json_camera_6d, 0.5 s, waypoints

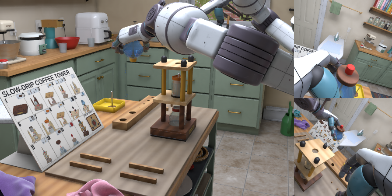R 264 -274 1417, -1 96 29, -100 -2 4, 37, tips 22 29 153, 34 86 155, 9 87 154. L -55 -201 1328, 5 39 92, 100 2 -7, 74, tips 21 -12 153, 34 -105 155, 9 -107 155. Base. Camera 559, 0 -96 -30
{"right": {"position": [0.264, -0.274, 1.417], "rotation": [-0.048, 0.290, -0.956, -0.999, -0.021, 0.044], "gripper": 0.037, "thumb": [0.022, 0.029, 0.153], "index": [0.034, 0.086, 0.155], "middle": [0.009, 0.087, 0.154]}, "left": {"position": [-0.055, -0.201, 1.328], "rotation": [0.043, -0.922, 0.385, 0.998, 0.019, -0.067], "gripper": 0.074, "thumb": [0.021, -0.012, 0.153], "index": [0.034, -0.105, 0.155], "middle": [0.009, -0.107, 0.155]}, "base": [0.000, 0.000, 0.000]}

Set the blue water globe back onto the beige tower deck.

{"right": {"position": [0.264, -0.274, 1.417], "rotation": [-0.050, 0.298, -0.953, -0.999, -0.012, 0.049], "gripper": 0.037, "thumb": [0.022, 0.030, 0.153], "index": [0.034, 0.087, 0.155], "middle": [0.009, 0.086, 0.154]}, "left": {"position": [0.036, -0.254, 1.288], "rotation": [-0.048, -0.924, 0.381, 0.997, -0.023, 0.069], "gripper": 0.059, "thumb": [0.022, -0.029, 0.152], "index": [0.033, -0.096, 0.154], "middle": [0.009, -0.099, 0.154]}, "base": [0.000, 0.000, -0.001]}
